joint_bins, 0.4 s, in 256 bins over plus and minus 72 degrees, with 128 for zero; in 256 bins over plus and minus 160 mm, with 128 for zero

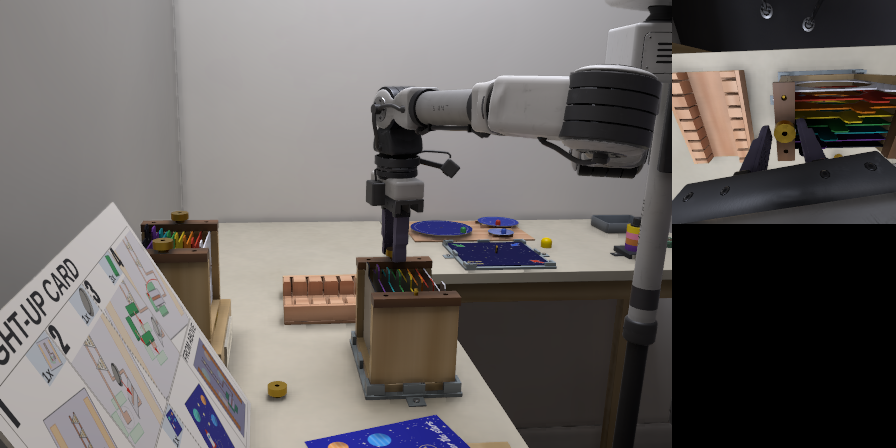R joints -84 101 85 136 79 85 -79, 561 86 161, 0 0 -100, -47 89 -1, 35. Torso joints 653. Base. Camera 455 1110 454, 19 -95 -24, -98 -19 1

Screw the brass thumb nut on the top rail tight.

127 135 131 128 126 121 45 82 129 128 128 128
